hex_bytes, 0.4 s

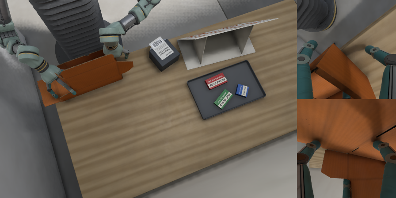R -380 1116 361, 50 78 -38, 84 -31 45, 133, tips 0 -74 147, 65 37 146, -65 37 147. L -148 1129 531, 0 100 0, 98 0 21, 114, tips 0 57 146, 70 -41 146, -49 -28 146. Base. Camera 1956, 2 96 27, 100 -2 0

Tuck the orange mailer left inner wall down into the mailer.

80080080080080080000080080080080080080080080080081B78E60C7D95546CA49380080780279E83B81B86C83C800800800800
